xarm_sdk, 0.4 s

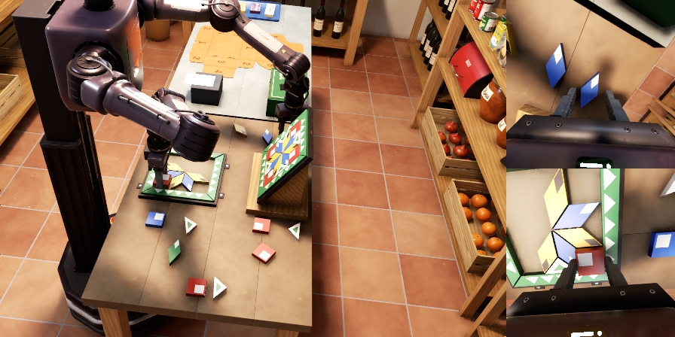R 207 -121 46, 0 0 -100, -9 -100 0, 48. L 622 142 45, 0 0 -100, 96 27 0, 50. Base. Camera 421 -1185 1073, 5 74 -67, 100 0 7
right.set_servo_cartesian([207.1, -121.0, 45.5, 179.8, -0.1, -4.9])
right.set_gripper_position(370)
left.set_servo_cartesian([622.3, 142.1, 44.8, 180.0, -0.2, 105.9])
left.set_gripper_position(387)
base.move(0.0, 0.0, 0.0)

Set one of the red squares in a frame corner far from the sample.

right.set_servo_cartesian([206.6, -120.7, 35.5, 179.8, -0.1, -4.9])
right.set_gripper_position(324)
left.set_servo_cartesian([622.3, 142.0, 44.9, 180.0, -0.2, 105.9])
